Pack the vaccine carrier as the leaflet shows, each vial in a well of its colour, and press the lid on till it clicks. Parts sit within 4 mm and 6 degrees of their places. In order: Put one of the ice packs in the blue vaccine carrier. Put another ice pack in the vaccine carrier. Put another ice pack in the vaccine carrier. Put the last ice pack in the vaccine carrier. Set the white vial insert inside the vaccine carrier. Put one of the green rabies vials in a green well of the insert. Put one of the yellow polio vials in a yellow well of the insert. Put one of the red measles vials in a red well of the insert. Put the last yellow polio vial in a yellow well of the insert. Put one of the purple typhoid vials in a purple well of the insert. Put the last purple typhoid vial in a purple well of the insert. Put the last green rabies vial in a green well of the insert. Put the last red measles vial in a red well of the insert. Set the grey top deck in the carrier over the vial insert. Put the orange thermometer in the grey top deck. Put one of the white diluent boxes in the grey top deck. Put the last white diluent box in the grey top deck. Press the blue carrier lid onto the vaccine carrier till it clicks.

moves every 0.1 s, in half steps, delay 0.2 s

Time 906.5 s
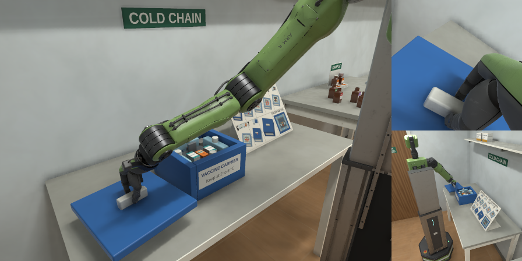C522 R454604387493599492426500567007t515530624i515560625m507545563r490542556e535541418

R567434395499454498500
R569434399497452499500
R567436411498454501500
R563442421498458501500
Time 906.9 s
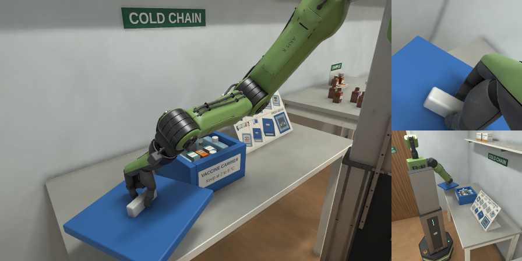C522 R466592369497600491411501545008t515530624i515560625m507545563r490543556e539544418

R548456441498468501500
R531474462498480501500
R515488480498490501500
hold
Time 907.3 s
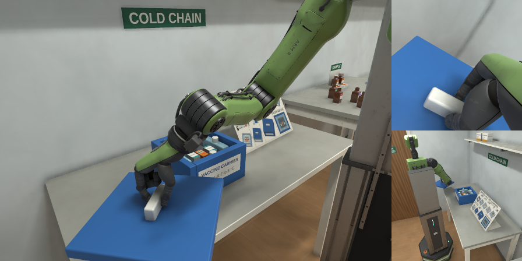C522 R477582355498599489402500520008t515530624i515560625m507545563r490543556e543547417

hold
hold
hold
hold
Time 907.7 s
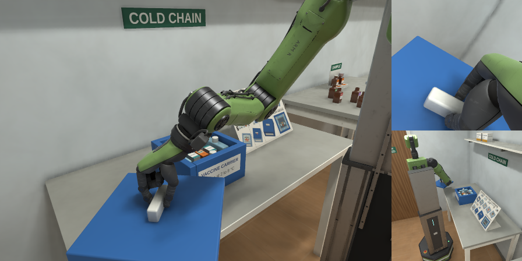C522 R478581354498599489402500518008t515530624i515560625m507545563r490543556e544547416

R501498497
hold
hold
R502498499
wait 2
B500500498
B500500490
B500500477
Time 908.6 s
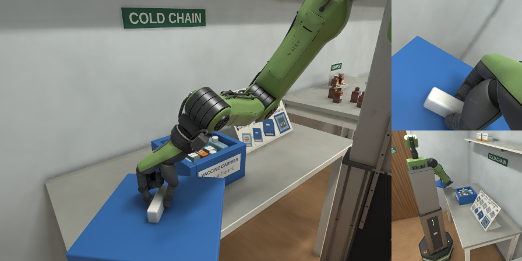C522 R478581353498599489402500518008t515530624i515560625m507545563r490543556e544547416

B500500463
R502498504 B500500453
B500500443
B500500435
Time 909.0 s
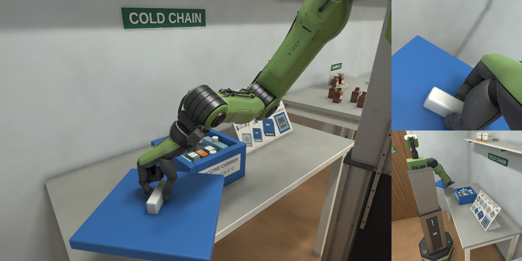C522 R476581364498599489403500525008t515530624i515560625m507545563r490543556e548547423

B500500428
B500500424
R501498502 B500500420
B500500419
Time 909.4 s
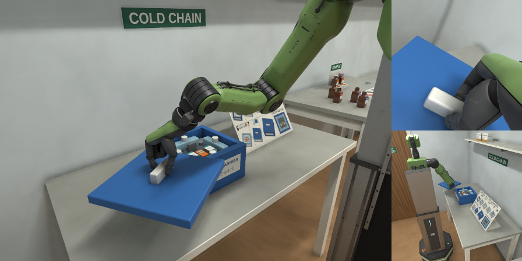C522 R476581389496599489409500540008t515530624i515560625m507545563r490543556e555547435

B500500420
Rt505530487r499501500 B500500422
B500500427
B500500434
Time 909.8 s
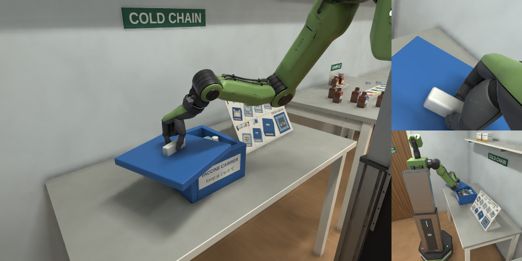C522 R483581428493599491422500563008t515530624i515560625m507545563r490543556e573547453

R501496497 B500500442
B500500452
B500500462
R499498498 B500500475
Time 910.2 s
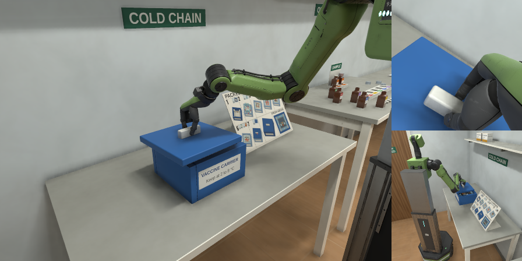C522 R495581454491599492435500576007t517530624i515561625m507545563r489543556e587547461

R498498496t502529488 B500500487
hold
hold
hold
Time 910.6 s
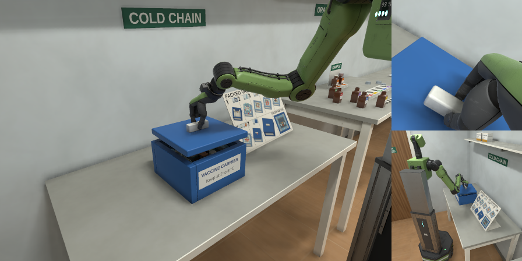C522 R499581462491599493440500580008t517530624i515561625m507545563r489543556e590547463

hold
R502496499
R499488498502498499500
R498478495503496501500
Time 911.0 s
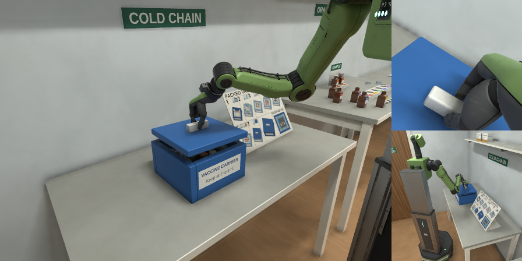C522 R499581462491599493440500580008t516530624i515561625m507545563r489543556e590547463

R497468493503496501500
R498464495504496500500
R498468496504496500500
R499478498
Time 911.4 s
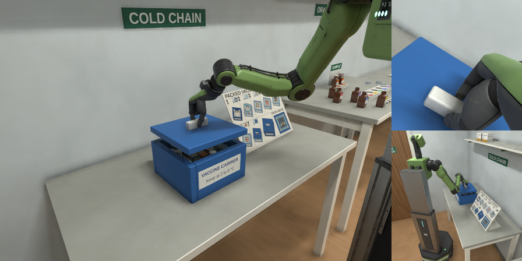C522 R499577461491599494438499579008t516530624i515561625m507545563r489543556e589547463

R501486497
hold
R499498498500498500500
hold
